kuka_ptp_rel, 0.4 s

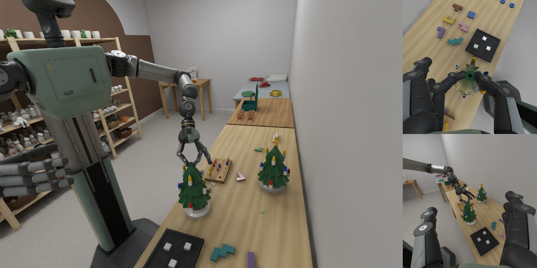R joints 21 64 -7 94 -63 50 132, 534 -281 492, 22 97 -11, 97 -23 -3, 126, tips 0 -75 145, 23 74 147, 0 74 147, -23 74 147. L joints 59 51 -74 105 -47 -13 165, 580 116 255, 36 -51 -79, -81 -59 1, 12, tips 0 16 144, 23 -77 145, 0 -14 146, -23 -78 145. Torso joints 925. Base. Camera 1010 -387 688, -53 73 -42, 83 55 -9

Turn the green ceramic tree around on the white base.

R: PTP_REL {A1 0.05, A2 0.02, A3 0.11, A4 0.09, A5 -0.03, A6 -0.02, A7 0.16}
L: PTP_REL {A1 -2.68, A2 -0.31, A3 2.11, A4 3.54, A5 0.38, A6 -8.76, A7 7.37}
L: GRIP(0.4)
SET_torso({t1 -1.2})
